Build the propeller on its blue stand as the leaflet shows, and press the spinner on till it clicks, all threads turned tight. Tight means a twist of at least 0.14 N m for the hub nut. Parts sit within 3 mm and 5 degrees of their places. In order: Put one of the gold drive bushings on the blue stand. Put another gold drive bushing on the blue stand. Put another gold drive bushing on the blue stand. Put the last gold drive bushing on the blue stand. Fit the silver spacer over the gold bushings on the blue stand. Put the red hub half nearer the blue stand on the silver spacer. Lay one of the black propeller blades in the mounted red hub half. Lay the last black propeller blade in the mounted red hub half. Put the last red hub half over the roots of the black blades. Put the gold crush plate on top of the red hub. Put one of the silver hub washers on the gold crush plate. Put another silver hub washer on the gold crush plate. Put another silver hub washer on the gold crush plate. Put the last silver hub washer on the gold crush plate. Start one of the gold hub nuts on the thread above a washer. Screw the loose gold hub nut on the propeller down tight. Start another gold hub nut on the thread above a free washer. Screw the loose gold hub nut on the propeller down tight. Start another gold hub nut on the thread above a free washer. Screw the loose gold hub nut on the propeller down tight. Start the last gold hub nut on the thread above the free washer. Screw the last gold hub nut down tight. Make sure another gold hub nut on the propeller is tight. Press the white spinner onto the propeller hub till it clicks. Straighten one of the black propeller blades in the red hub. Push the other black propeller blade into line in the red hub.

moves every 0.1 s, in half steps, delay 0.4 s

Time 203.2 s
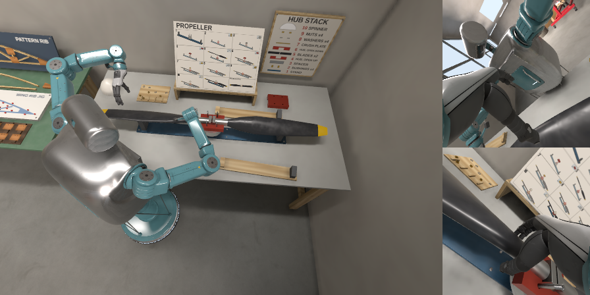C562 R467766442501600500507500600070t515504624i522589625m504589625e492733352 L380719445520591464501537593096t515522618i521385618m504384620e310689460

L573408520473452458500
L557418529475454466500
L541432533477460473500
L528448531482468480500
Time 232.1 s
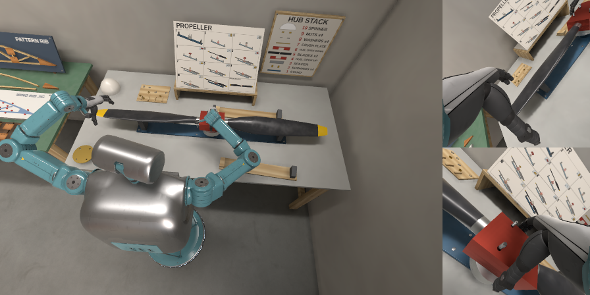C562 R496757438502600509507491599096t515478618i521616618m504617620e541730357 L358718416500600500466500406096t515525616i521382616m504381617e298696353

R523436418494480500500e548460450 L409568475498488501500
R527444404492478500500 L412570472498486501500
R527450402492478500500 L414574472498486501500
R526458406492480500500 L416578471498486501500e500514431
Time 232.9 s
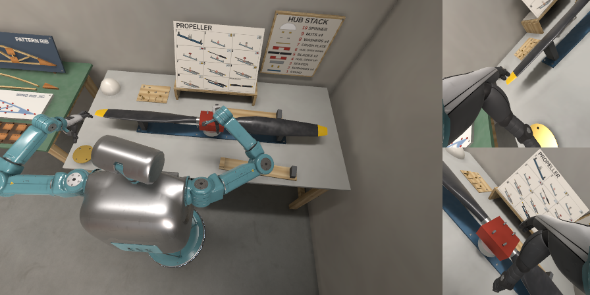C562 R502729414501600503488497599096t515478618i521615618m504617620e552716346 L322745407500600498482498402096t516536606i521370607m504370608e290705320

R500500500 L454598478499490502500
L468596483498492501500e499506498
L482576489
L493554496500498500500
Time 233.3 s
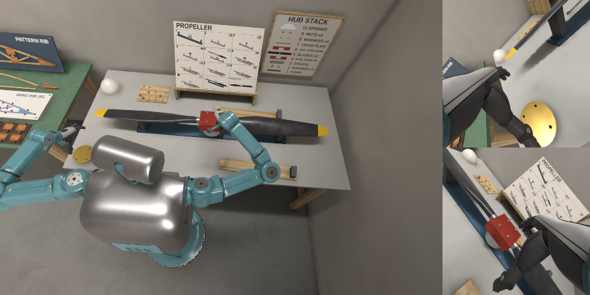C562 R505725404500600501482499598096t515478618i521615618m504617620e557712336 L307764400500600496493496400096t516537606i521370607m504370608e291707308

L498528499
hold
L500500500
hold
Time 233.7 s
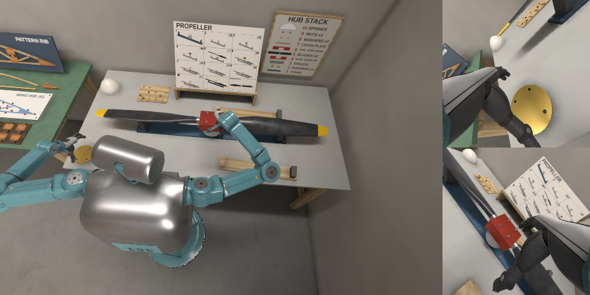C562 R505725404500600501482499598096t515478618i521615618m504617620e557712336 L300782397500600495497495400096t516537606i521370607m504370608e291707308

L500500500
hold
hold
R500502500
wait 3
L497516497500498500500
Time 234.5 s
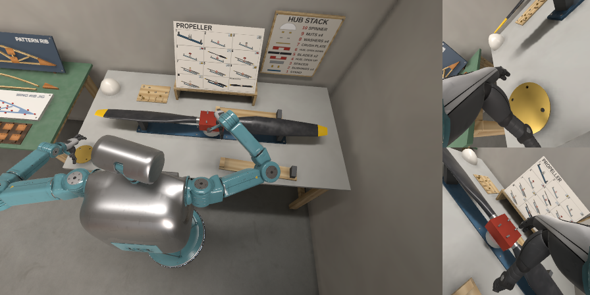C562 R505725404500600501482499598096t515478618i521615618m504617620e557712336 L300785397500600495497495400096t516537606i521370607m504370608e291707309

L494532495
L494542495501498502500
L498544499
L499536498
L500524500
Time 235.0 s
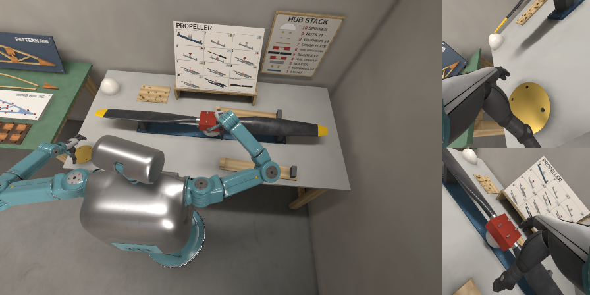C562 R505726404500600501482499598096t515478618i521615618m504617620e557712336 L300786397500600495498495400096t516537606i521370607m504370608e291707309

hold
L500502500
hold
hold
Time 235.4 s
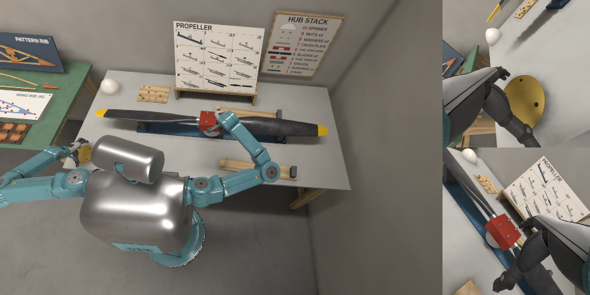C562 R505726404500600501482499598096t515478618i521615618m504617620e557712336 L299794396499600496499496400096t516537606i521370607m504370608e290708313

Lt500495505i500505504m500505504
hold
Li500505504m500505504
Lt500497503i500504504m500505504
Li500504503m500505504
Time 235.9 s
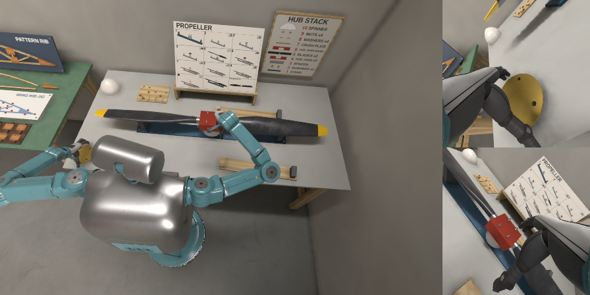C562 R505726404500600501482499598096t515478618i521615618m504617620e557712336 L299796396499600496499496400096t515536606i521370607m504370608e290708314

Lt500497502i500505504m500505504
Lt500497502i500506504m500505504
Lt500497502m500505504
Lt500497502i500499500m500505504
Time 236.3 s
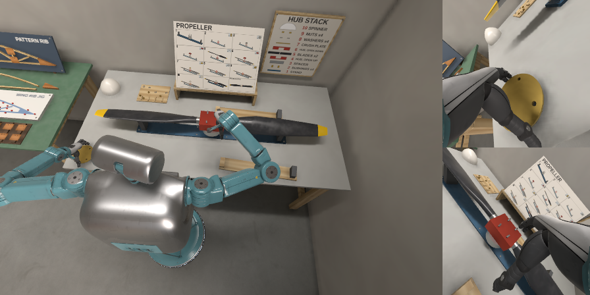C562 R505726404500600501482499598096t515478618i521615618m504617620e557712336 L299796396499600496499496400096t516531612i521377613m504377614e290708314

Lt500497502i500498499m500505504
Lt500497502m500501500
Lt500496502
Lt500496502
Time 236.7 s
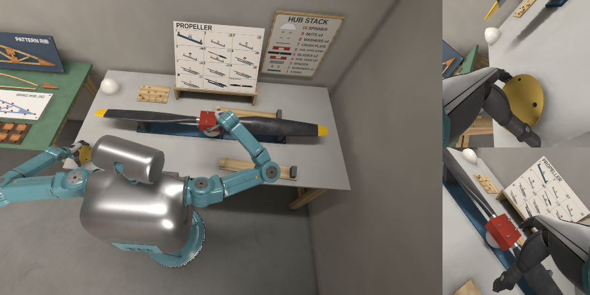C562 R505726404500600501482499598096t515478618i521615618m504617620e557712336 L299796396499600496499496400096t516527614i521382617m504382619e290708314

Lt500496502
Lt500497502
hold
Lt500491503i500509504m500504501
Lt500478506i499517507m500509502
Lt501467506i499523507m500513502
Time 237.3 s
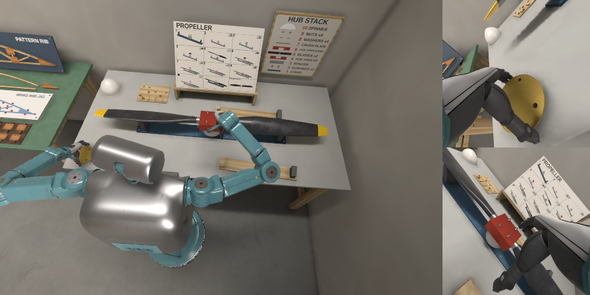C562 R505726404500600501482499598096t515478618i521615618m504617620e557712336 L299796396499600496499496400096t515521618i521380615m504384619e290708314

Lt501468506m500513502
Lt501467506
Lm500512503
hold
hold
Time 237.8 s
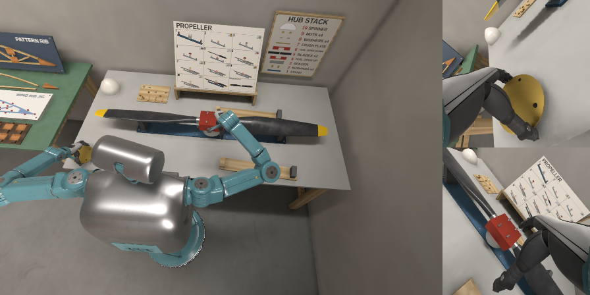C562 R505726404500600501482499598096t515478618i521615618m504617620e557712336 L299796396499600496499496400096t515518619i521385618m504386620e290708314

L500480500
L500454500
L500428500e505498461
R502500499 L500410500
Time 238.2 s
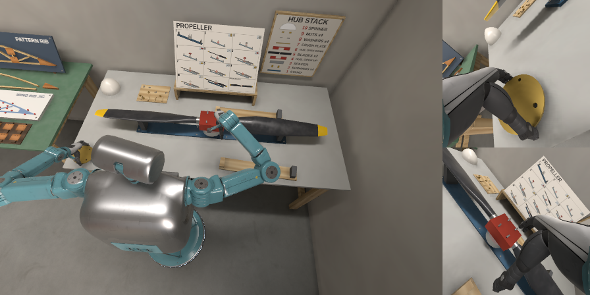C562 R505726404500600501482499598096t515478618i521615618m504617620e557712336 L299796396499600495499495400096t516518620i521385618m504386620e290708314

L500394500
L500384500t499468505m501512502
L500380500e505502482
L500380500
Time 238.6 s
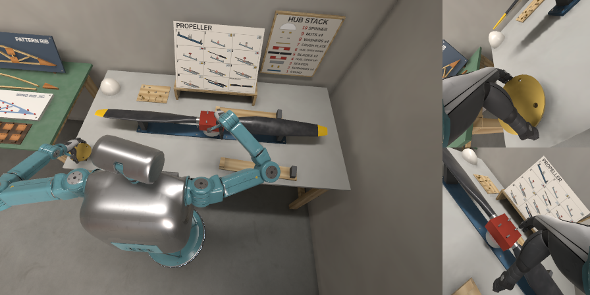C562 R505726404500600501482499598096t515478618i521615618m504617620e557712336 L299787396499600496499496400096t516518620i521385618m504386620e291707309

L501384502
L501392502
L501412502
L500438500
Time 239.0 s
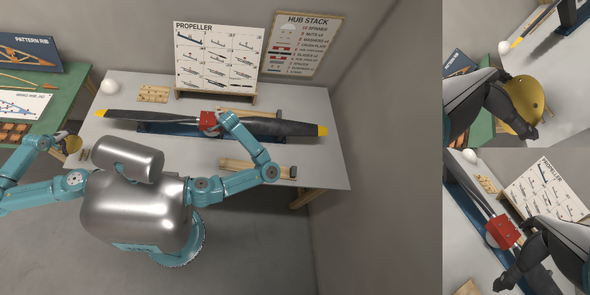C562 R505726404500600501482499598096t515478618i521615618m504617620e557712336 L299760396499600496499496400096t515518619i521386618m504386620e292706302

L500468500
hold
hold
hold
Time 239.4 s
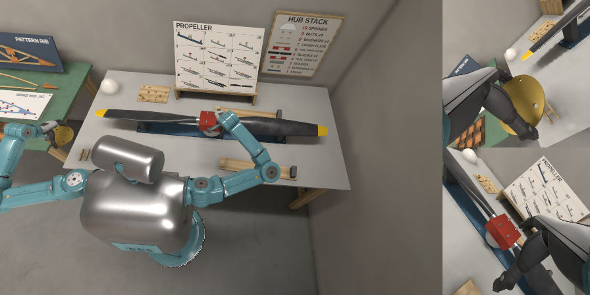C562 R505726404500600501482499598096t515478618i521615618m504617620e557712336 L299739396499600496499496400096t515518619i521386618m504386620e292705304

hold
B501500499
B504499492
B511498480
B520497465
R503502503498500501500 B527496452
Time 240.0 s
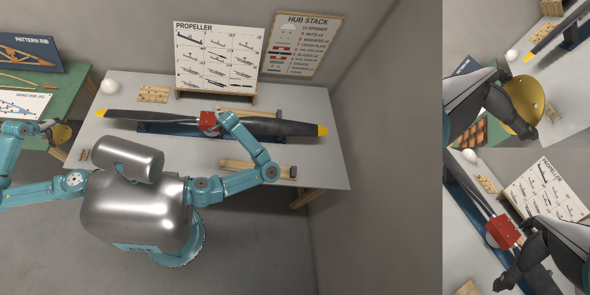C562 R505726404500600501482499598096t515478618i521615618m504617620e557712336 L299737396499600496499496400096t515517620i521385618m504386620e292705305

R501502504 B533495442
B537494435
B539493430
B539493429
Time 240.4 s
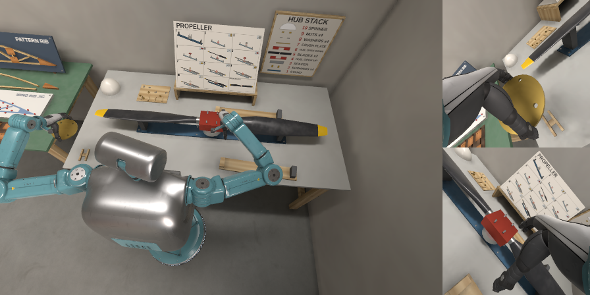C562 R510725403500600501486499599096t515478618i521615618m504617620e560712332 L304737404499600496495496400096t515517620i521385618m504386620e294705317

B538493432
B535494437
B530495445
B524496455
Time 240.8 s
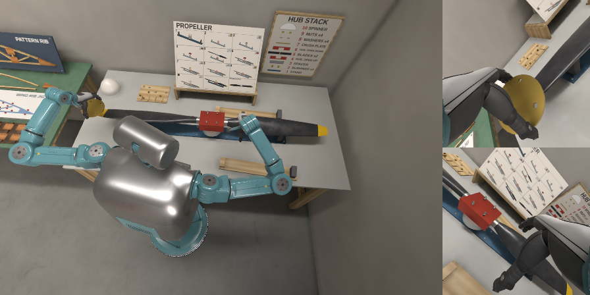C562 R536726400500600500507500600096t515478618i521615618m504617620e569712321 L335737445498600496474496404096t515517620i521385618m504386620e305705358

Lm501514503 B517497468
B510499483
hold
hold
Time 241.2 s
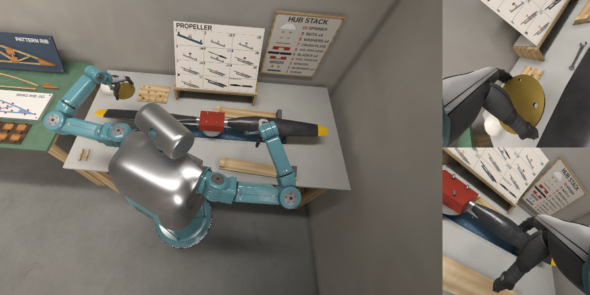C562 R559726391500600500527500596096t515478618i521615618m504617620e575712307 L371737475497600496455495411096t515517620i521385618m504386620e323705396

hold
hold
hold
hold
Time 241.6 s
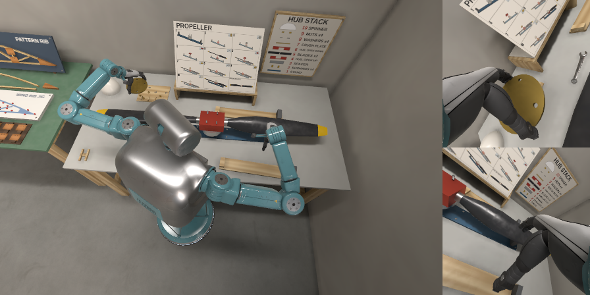C562 R566726387500600500533500594096t515478618i521615618m504617620e577712303 L383737483497600496450495414096t515517620i521385618m504385620e331705407

hold
hold
L517488488500498500500
L537478476
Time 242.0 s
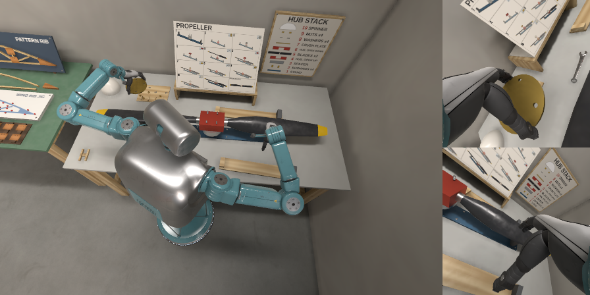C562 R565726387500600500533500594096t515478618i521615618m504617620e577712303 L383737482497600497450496414096t515517620i521385618m504386620e331705406

L560468463500496500500
L578462455500492500500
L592462451500490500500
L600466449500490500500
L604472450500488500500
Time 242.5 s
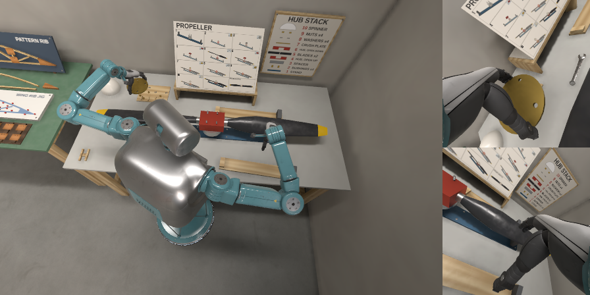C562 R565726387500600500533500594096t515478618i521615618m504617620e577712303 L386735480497600497451496413096t515517620i521385618m504386620e331705407

L605480452498486499500
L608486455498486499500
L608490457499486498500e603488611
L609496459499484498500e618482600
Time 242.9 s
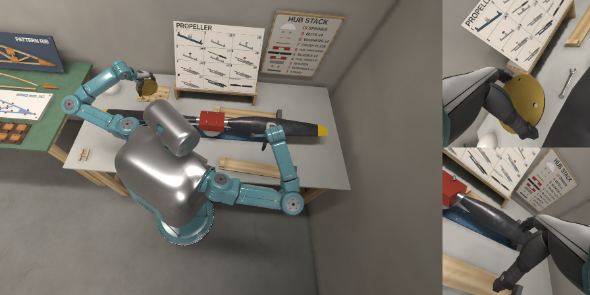C562 R565726387500600500533500594096t515478618i521615618m504617620e577712303 L405727470497600497457496410096t515517620i521385618m504386620e335703417

L609502461500484500500e633478589
L612512462498486501500e635462568
L613516466499486498500e626442543
Re499496498 L612522468499486498500e622432524
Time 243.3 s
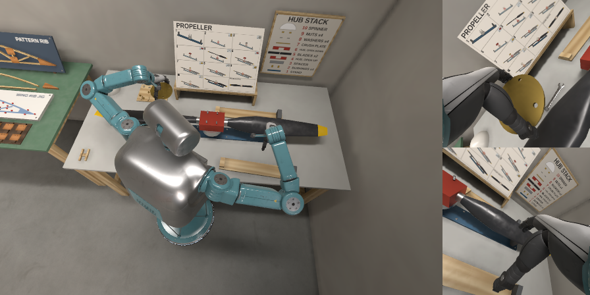C562 R565726387500600500533500594096t515478618i521615618m504617620e577712303 L428724460498600496466496406096t515517620i521385618m504386620e352701440

L608532470499486498500e619432508
L605540475499486498500e618440496
L602546480499488498500e615472494
L593556482499492498500e611506494
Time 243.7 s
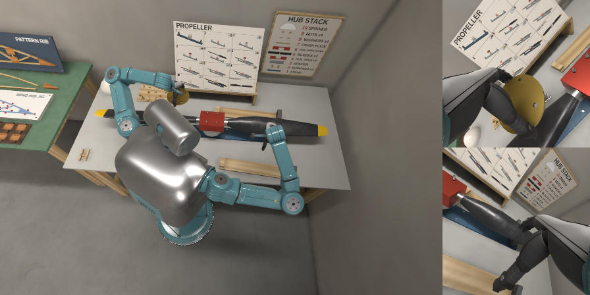C562 R566726387500600500533500594096t515478618i521615618m504617620e577712303 L452726452498600496477495403096t515517620i521385618m504386620e381693455

L581564486499494498500e595526496
L556558491499496498500e565528495
L530544495499496498500
L511524497
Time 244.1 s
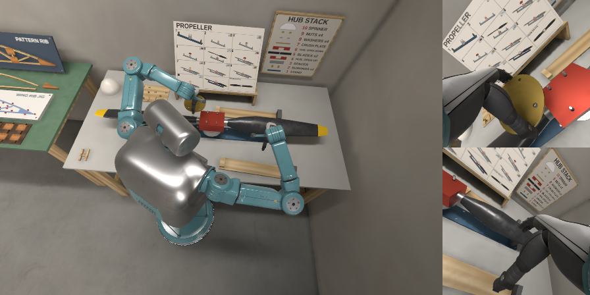C562 R565726387500600500533500594096t515478618i521615618m504617620e577712303 L475734447499600496488495401096t515517620i521385618m504385620e407682456

L504508499
Lt499470505m501515503
hold
L501500498
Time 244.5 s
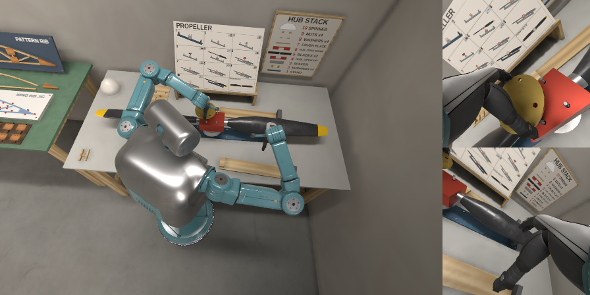C562 R566726387500600500533500594096t515478618i521615618m504617620e577712303 L488746445499600496492496400096t515517620i521385618m504385620e422686455

L514500492499500498500
L530500483
L541504475498500499500
L541510475
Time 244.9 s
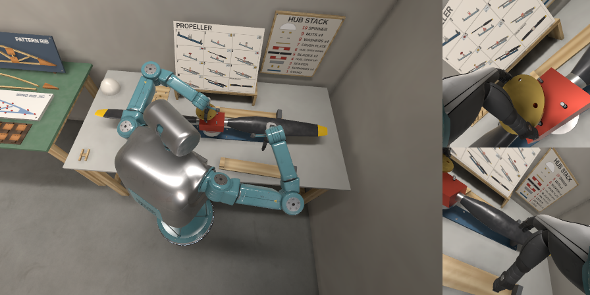C562 R565726387500600500533500594096t515478618i521615618m504617620e577712303 L488747444499600495492495400096t515517620i521385618m504386621e422687455

L526516484
L509520495
L500520500t501468505i498517505m501512502
L500516500
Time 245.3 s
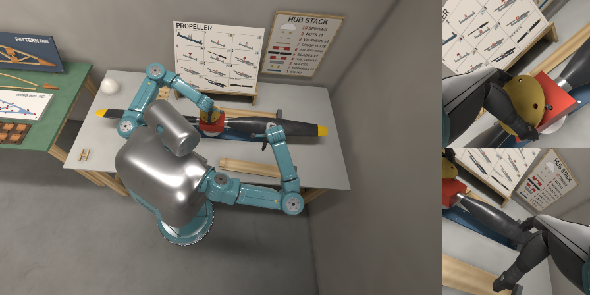C562 R565726387500600500533500594096t515478618i521615618m504617620e577712303 L495748440500600494492494400096t514518620i521386618m504387621e428688454

L500508500
hold
hold
hold
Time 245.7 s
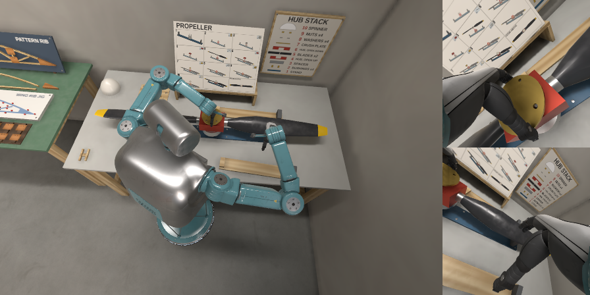C562 R565726387500600500533500594096t515478618i521615618m504617620e577712303 L497752439501600494492494400096t514518619i521386618m504387621e432691453

L501504502500498500500
L499504502500496500500t502469505m500513502
L499504502500496500500
L498500499500500500500
L497498497500506500500
L501498496
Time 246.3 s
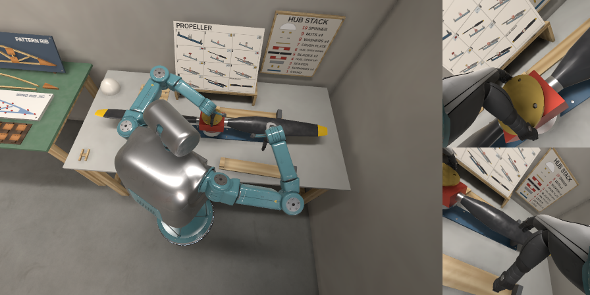C562 R565726387500600500533500594096t515478618i521615618m504617620e577712303 L497752439501600494493494400096t515517620i521385618m504386621e432691453

L503498495500500500500
L505498496500496500500
L506498498500494500500t499471504i499520506
L504498501
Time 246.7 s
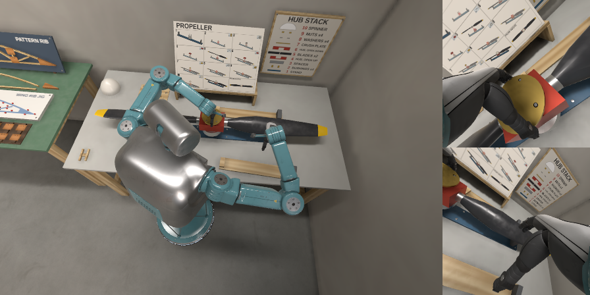C562 R565726387500600500533500594096t515478618i521615618m504617620e577712303 L497753439501600494491494401096t516516620i521384617m504386621e432691453

L501498504500502500500
L499498504500506500500
L497498503e490492503
L494498502500498500500e498492499
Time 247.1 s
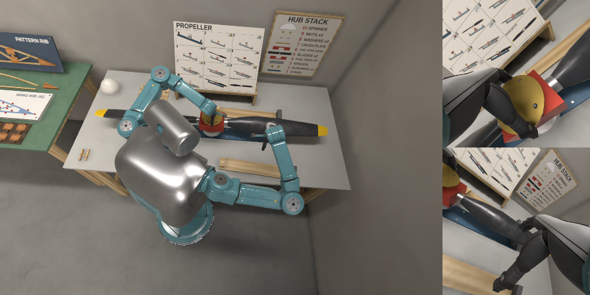C562 R565726387500600500533500594096t515478618i521615618m504617620e577712303 L498753439501600494494494400096t515516620i521384617m504386620e433692452

L496500499500494500500
L497500497
L498500494
L500498494500504500500
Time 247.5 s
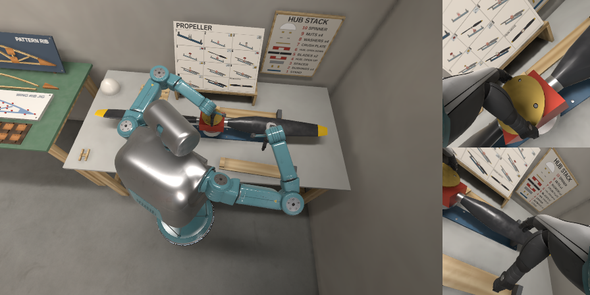C562 R565726387500600500533500594096t515478618i521615618m504617620e577712303 L497753439501600494491494401096t516516621i520385618m503386621e432691453

L503498495500506500500t498471504i499520506m501515503
L505498496500502500500
L506500498500498500500
L502500499
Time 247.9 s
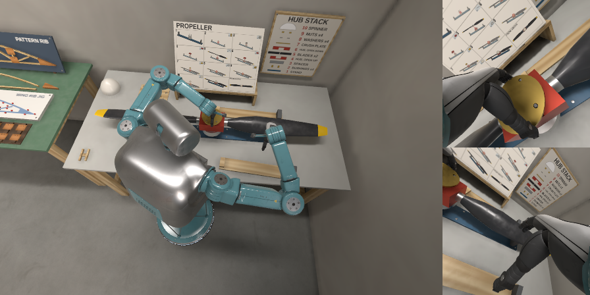C562 R566726387500600500533500594096t515478618i521615618m504617620e577712303 L497753439501600494493494400096t516516621i521384618m504386620e432691452

L498500501
L498502501
hold
hold
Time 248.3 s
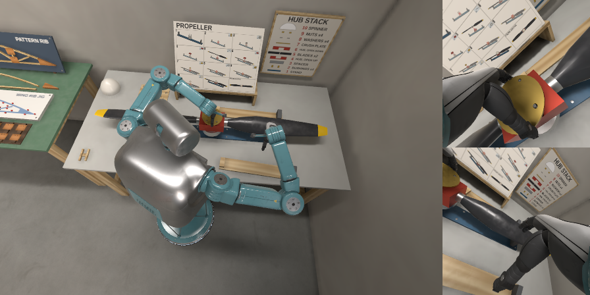C562 R565726387500600500533500594096t515478618i521615618m504617620e577712303 L498753439501600494493494400096t515516621i521384618m504386621e433691452

hold
L500508500
L500516500
L500518500
L499514498
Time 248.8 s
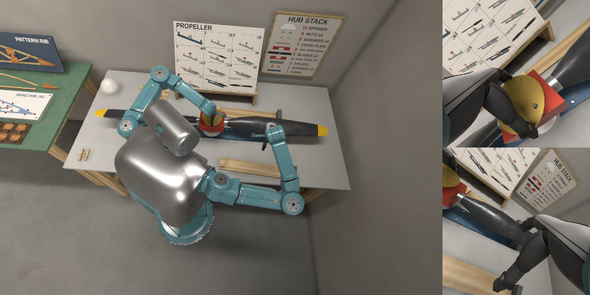C562 R565726387500600500533500594096t515478618i521615618m504617620e577712303 L497753439501600494492494400096t515516621i521385618m504386621e432691453

hold
hold
L500504500
hold
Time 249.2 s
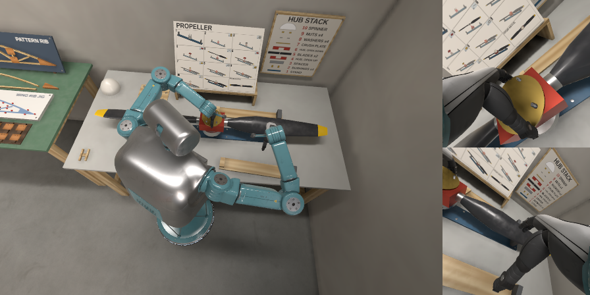C562 R565726387500600500533500594096t515478618i521615618m504617620e577712303 L497756439501600494492494400096t515516621i521385618m504386621e433693453

Lt499479504i499515505m501512502
Lt500493502i500505502m500504501
Lt500501500i500499500m500499500
Lt500501499i500499499m500499499
Lt500501499i500498498m500498498
Lt500501499i500498498m500498498
Lt500504498i500494496m500494496
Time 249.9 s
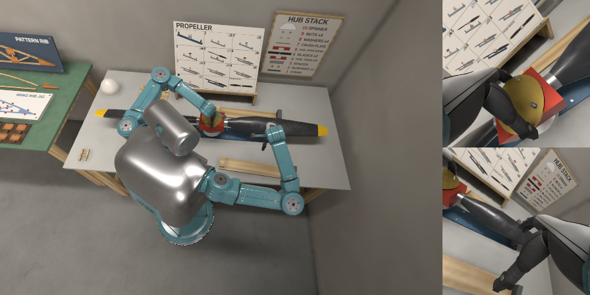C562 R565726387500600500533500594096t515478618i521615618m504617620e577712303 L497757439501600493492494400096t515518620i521384617m504385621e433693453

Lt500511493i500489492m500490492
Lt501511493i500492494m500492494
Lt499507495i500497498m500497497
Lt500502498i500502502
